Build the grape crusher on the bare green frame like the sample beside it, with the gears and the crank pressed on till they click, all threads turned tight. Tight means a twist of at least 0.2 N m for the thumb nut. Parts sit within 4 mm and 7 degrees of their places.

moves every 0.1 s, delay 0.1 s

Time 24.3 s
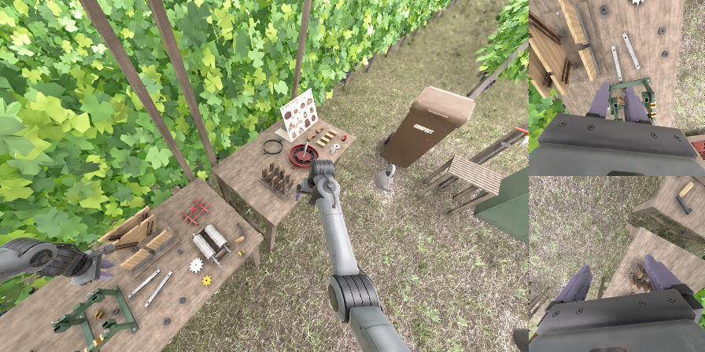C554 R552673341500600500401500517094e552629253 L352691279500600500537500407029e350566225 E508554

B499500440
L500500499 B500500448
B501500459
B500500471
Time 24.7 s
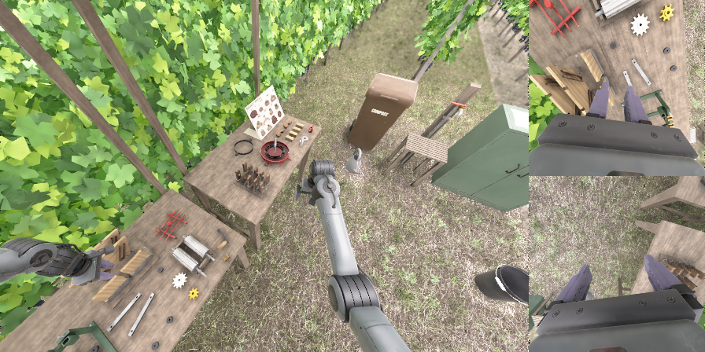C554 R551674339500600500401500516094e553630250 L352692275500600500538500407029e350567223 E508554

B500500483
hold
hold
hold
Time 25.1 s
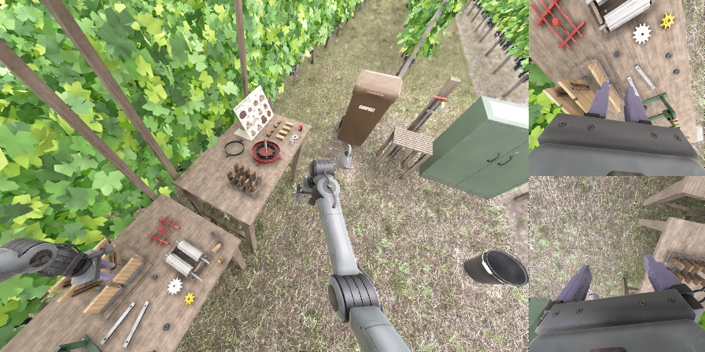C554 R551675339500600500401500514094e556631249 L353693270500600500540500408029e353568221 E508554

hold
hold
R500501500 L500501500
R500505500e500505500 L500505500e500505500
R500511500e500512500 L500511500e500512500
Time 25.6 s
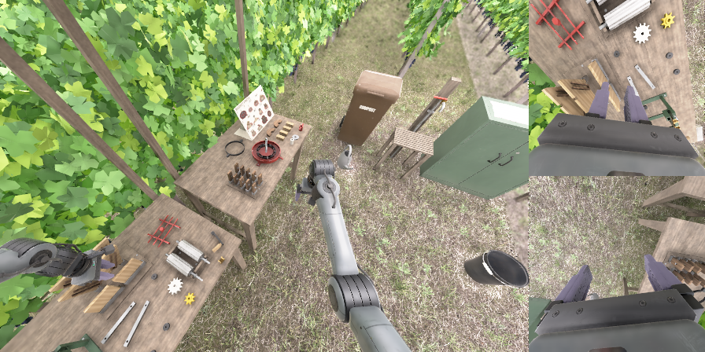C554 R551675339500600500401500514094e556631249 L353693270500600500540500408029e353568221 E508554

R500518499e500518500 L500518500e500518500
R500523500e500520500 L500523500e500522501
R500526500e500521500 L500526500e500524501
R500524500e500521500 L501524500e500524501
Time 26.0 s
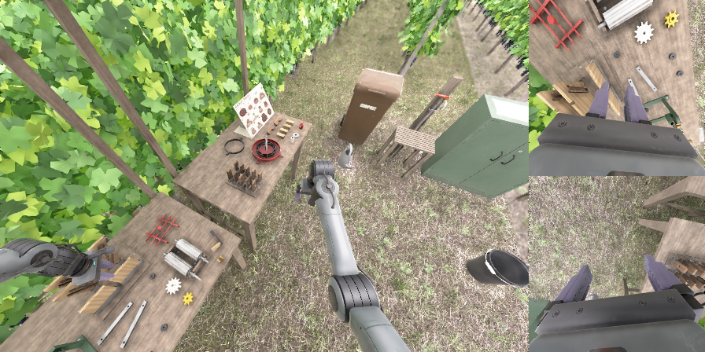C554 R548674343500600500401500514094e553631253 L350692274500600500540500408029e350568225 E508554

R500521500e500521499 L501521500e500521500
R500518501e500520500 L500519500e500519500
R500518500e500520500 L500519500e500519500
R500520500e500520500 L500519500e500520500
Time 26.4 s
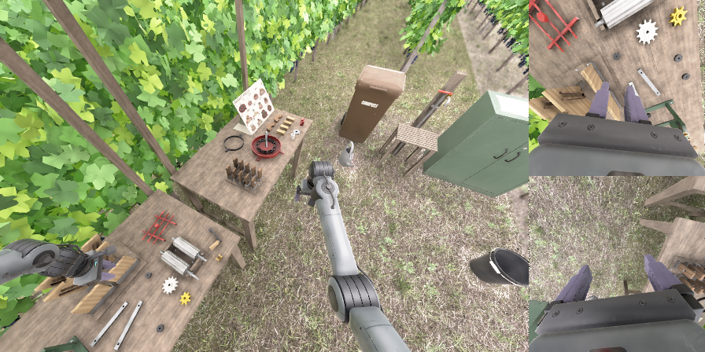C554 R548677343500600500401500514094e553632253 L351695274500600500540500408029e351570225 E508554

R500520500e500520500 L500519500e500520500
R500521500e500520500 L500521500e500521500
R500519500e500520500 L500520500e500520500
R500520500e500520500 L500519500e500519500
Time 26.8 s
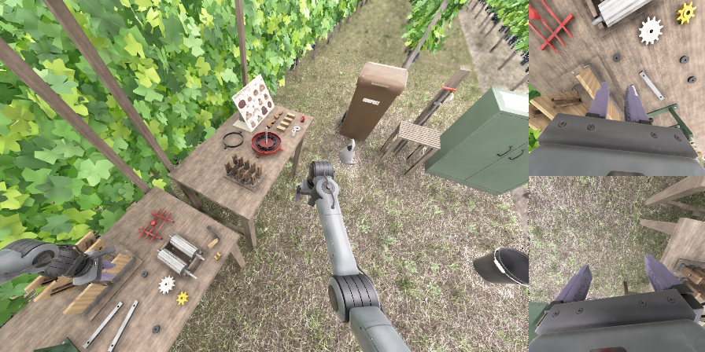C554 R547675347500600500401500514094e552629257 L349693278500600500540500408029e349567229 E508554

R500520500e500520500 L500519500e500520500
R500518500e500520500 L500519500e500519500
R500514500e500520501 L500514500e500516499
R500508500e500513501 L500508500
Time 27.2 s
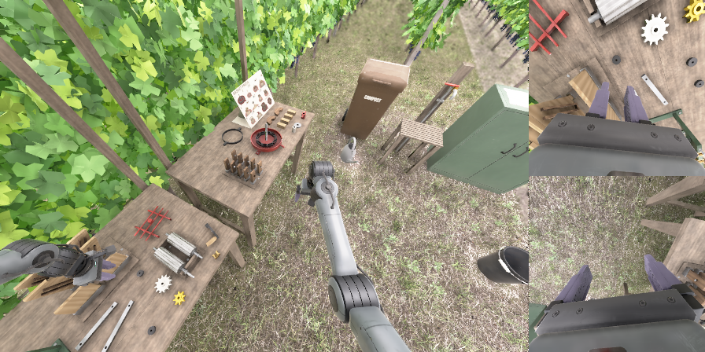C554 R551677348500600500401500515094e554631258 L352695282500600500539500408029e351568233 E508554

R500502500e500504500
hold
hold
hold
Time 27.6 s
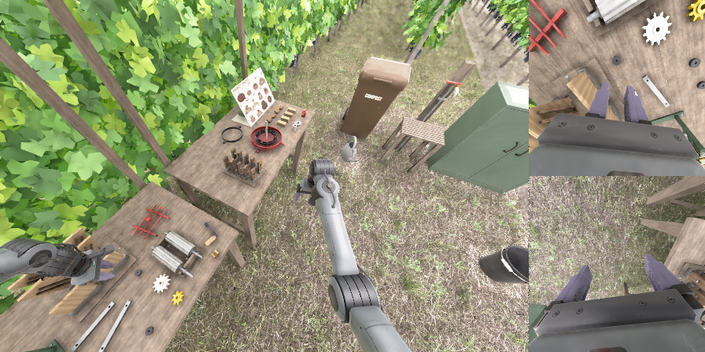C555 R550678341500600500401500513094e556634251 L353696271500600500541500409029e353570221 E508554

L500500500
E508501
E531504
E564508
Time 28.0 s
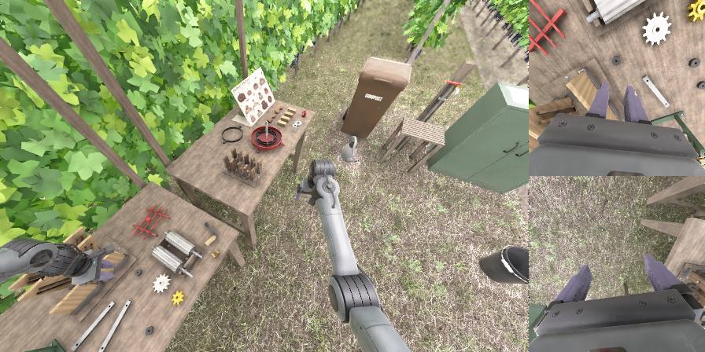C555 R550678341500600500401500513094e556634251 L353696271500600500540500409029e353570221 E508554

E597512
E620514
E629515
E621514
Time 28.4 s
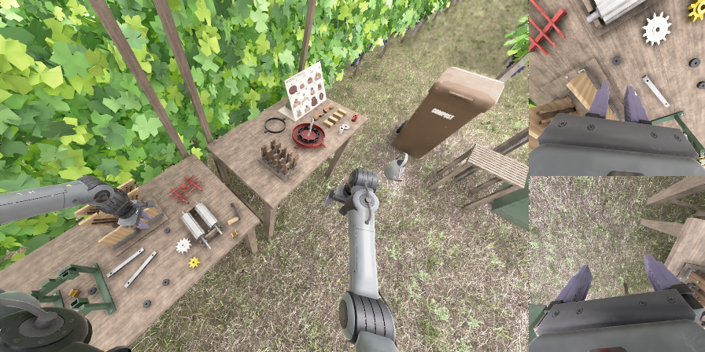C556 R580675325500600500409500541094e559631237 L370693314500600500513500401029e357567267 E529557

E598512
E563508
hold
hold
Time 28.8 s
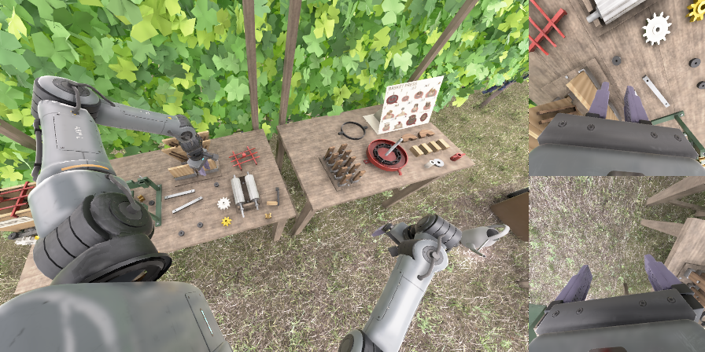C560 R613674276500600500440500580094e553630209 L425693367500600500463500407029e390567332 E555560

hold
hold
hold
hold
L510502493500498500500
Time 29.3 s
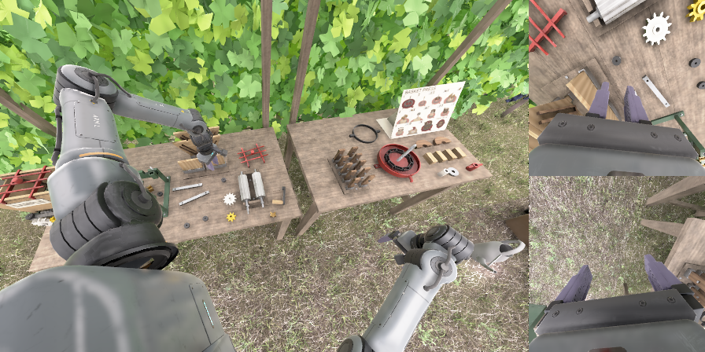C561 R616674266500600500445500584094e552630203 L434692369500600500458500409029e397566336 E557560

L521504486500496500503
L532507478500495500500
L538508474500493500504
L541509471500493500500
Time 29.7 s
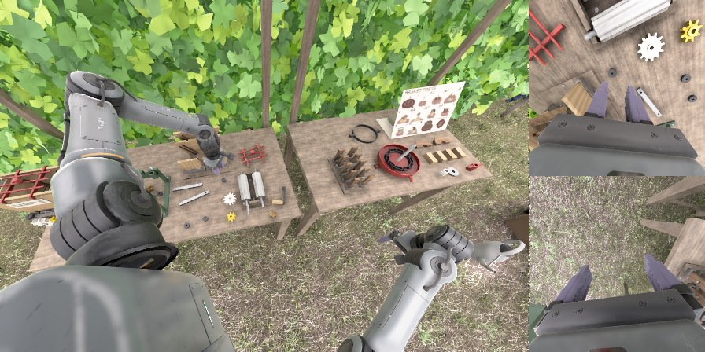C561 R616674266500600500445500584094e552630203 L444694362500600500463500407033e398570337 E557560

L541510471500493500500
L540510472500493500500
L540511472500493500503
L541512472500493500500
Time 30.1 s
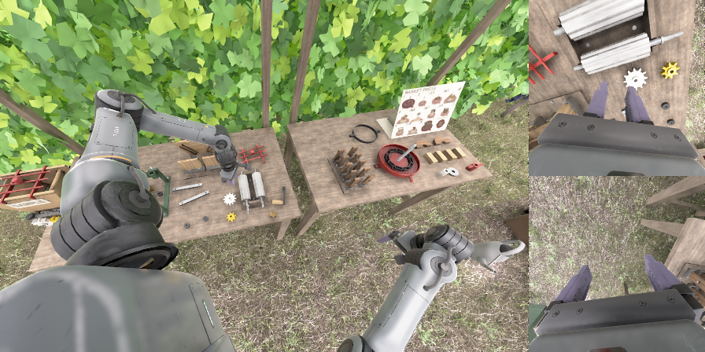C561 R616674266500600500445500584094e552630203 L462698350500600500474500403036e403581339 E557560

L541513472500492500500
L540513472500492500500
L539514472500493500503
L539515473500493500500
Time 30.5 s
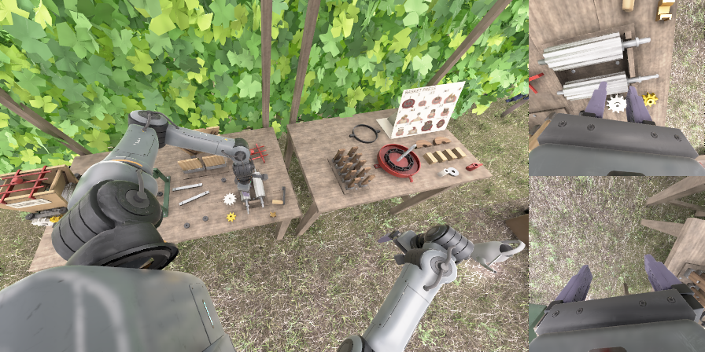C561 R616674266500600500445500584094e552630203 L480704338500600500485500401039e414597339 E557560

L539515473500493500500
L539516472500493500500
L539517472500493500503
L538517474500493500500
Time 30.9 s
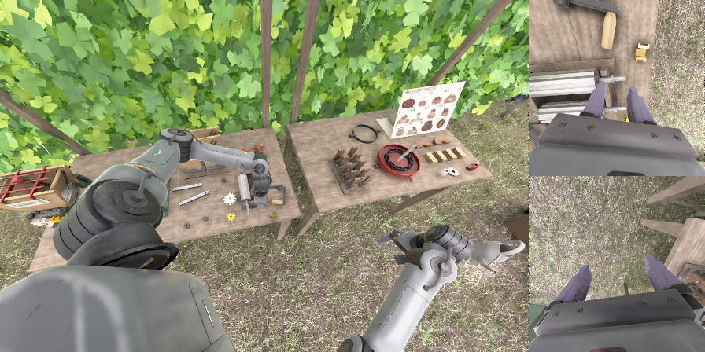C561 R616674266500600500445500584094e552630203 L498711326500600500496500400042e428612336 E557560

L535516476500493500500
L524516483500495500500
L512515491
L503509498
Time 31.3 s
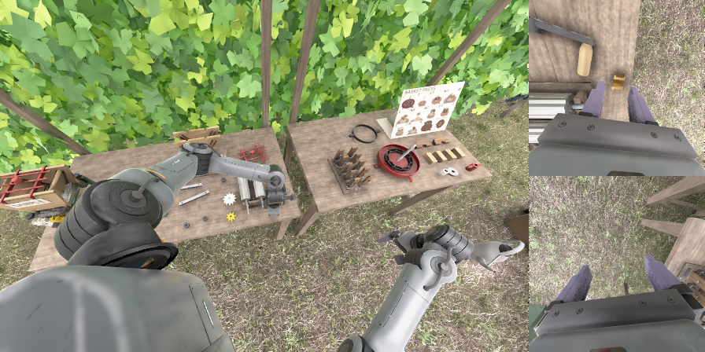C561 R616674266500600500445500584094e552630203 L510718317500600500505500400042e442622331 E557560

L501503500
hold
L500500500
hold
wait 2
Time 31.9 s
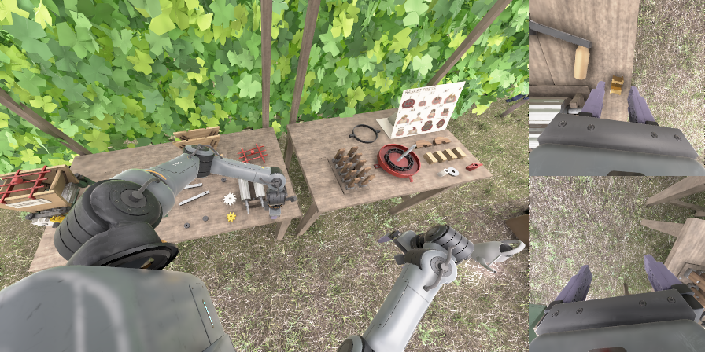C561 R616674266500600500445500584094e552630203 L511720317500600500505500400042e443623330 E557560

L499509500
L499518500500499500489
L499521499
L499518499
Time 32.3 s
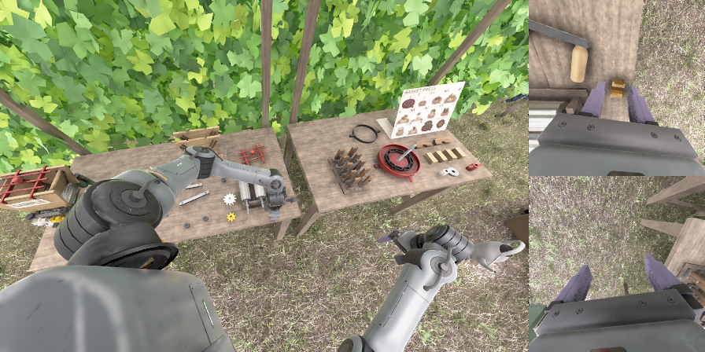C561 R616674266500600500445500584094e552630203 L511723317500600500505500400042e444624329 E557560

L499510500
hold
hold
L501500500500500500469
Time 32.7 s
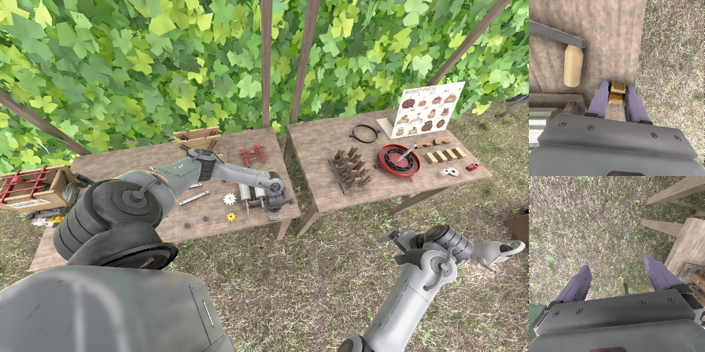C561 R616674266500600500445500584094e552630203 L510728317500600500505500400031e444626328 E557560

L500500500
hold
hold
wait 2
L496488502500497500500
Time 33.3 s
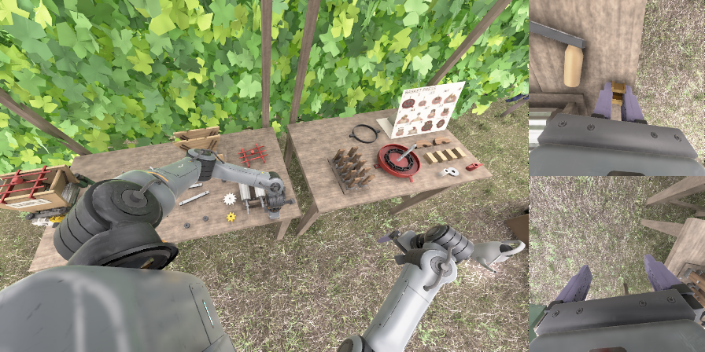C561 R616674266500600500445500584094e552630203 L510728317500600500505500400020e444626328 E557560

L490476503500493500500
L479468507500485500500
L468464509500477500500
L463462511500474501500
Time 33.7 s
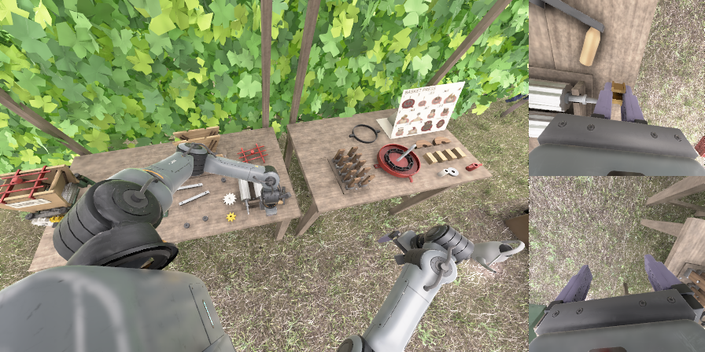C561 R616674266500600500445500584094e552630203 L504717319500600500522500403020e438622331 E557560

L463461511500474501500
L464461511500473500500
L464462511499473500500
L463462511499473500500
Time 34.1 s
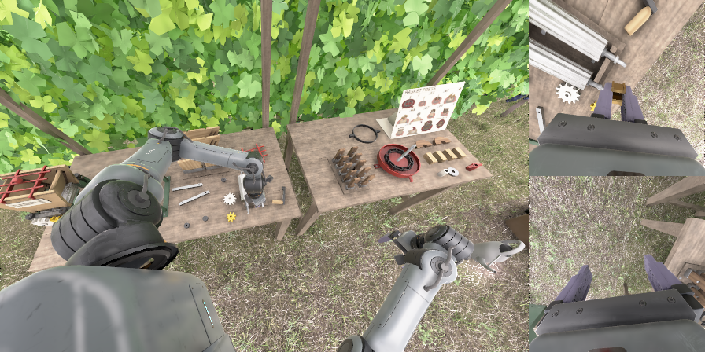C561 R616674266500600500445500584094e552630203 L488700323500600501559500419020e421610336 E557560

L462464511500473500500
L458468512500472501500
L455474513499471501500
L452482514499471500500
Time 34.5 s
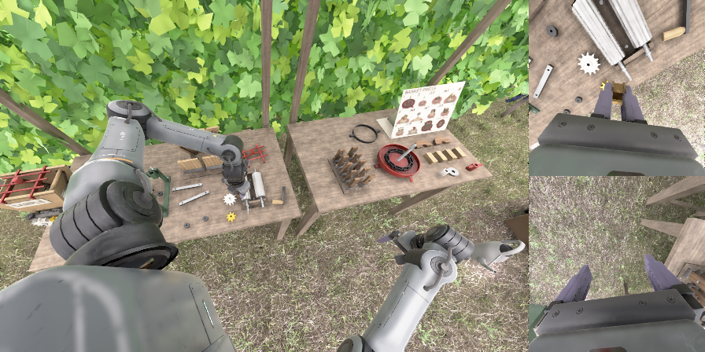C561 R616674266500600500445500584094e552630203 L470685328500600500587500450020e406588339 E557560

L450488515500472500500
L449494515500473500500
L448498515500473499500e491447487
L447500516500473500500
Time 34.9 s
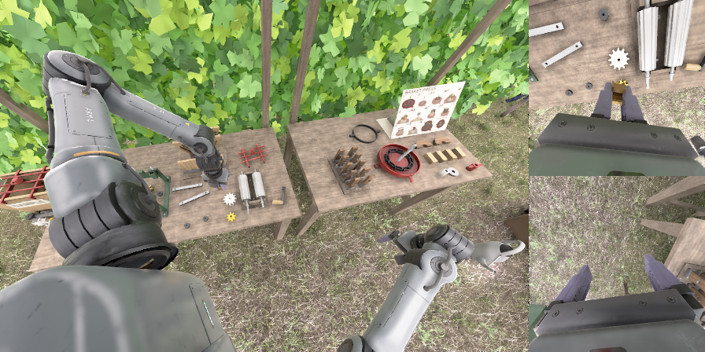C561 R616674266500600500445500584094e552630203 L448681334500600500600500491020e398559337 E557560

L447499516500474500500
L448499515500474500500
L448500515500473500500
L448500515500474500500
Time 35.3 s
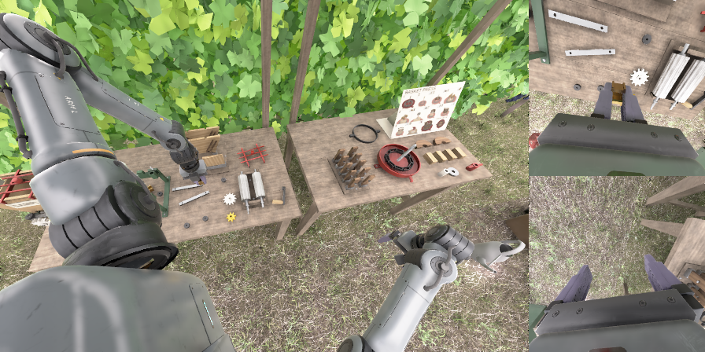C561 R616674266500600500445500584094e552630203 L424681341500600499595500531020e396543331 E557560

L448500515501474500500
L448500516501473500500
L448500516500474500500
L448499515500474501500
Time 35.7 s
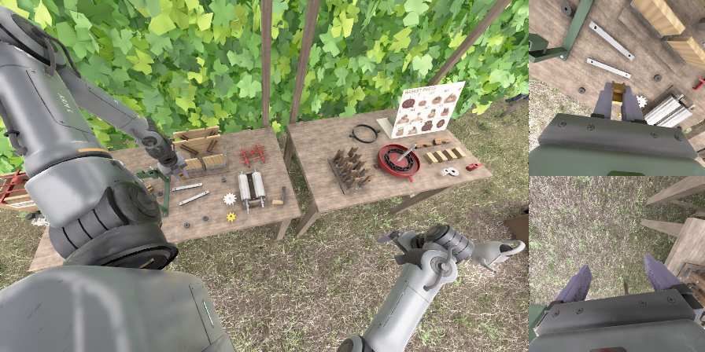C561 R616674266500600500445500584094e552630203 L401681347501600500575500567020e394538328 E557560

L447500515500473501500
L448500515500473500500
L448500515500474500500
L447499515500474500500
